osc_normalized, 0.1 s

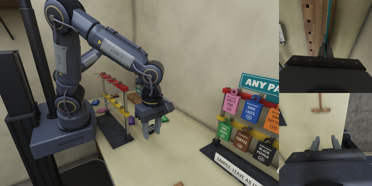R 292 -510 224, 0 0 -100, -100 -5 0, 40. L 628 138 95, 0 0 -100, 100 0 0, 5. Base. Camera 49 -870 559, 44 81 -38, 87 -49 -2

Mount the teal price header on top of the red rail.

[0.000, 0.000, 0.000, 0.000, 0.000, 0.000, 0.27, -0.009, -0.002, 0.088, 0.000, 0.000, 0.000, 1.00, 0.000, 0.000, 0.000]
